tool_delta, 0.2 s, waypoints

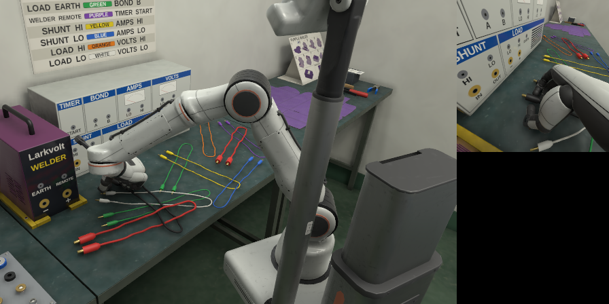R -326 718 1014, -40 88 27, 56 0 83, 15, tips 24 41 155, 24 91 157, 9 62 105, -14 57 93, -30 56 85. Base. Camera 717, 4 49 87, 100 -8 0

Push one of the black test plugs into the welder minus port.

R499500501500500500495t500504500i501495500m499500500r500500500l500501499 B500500500
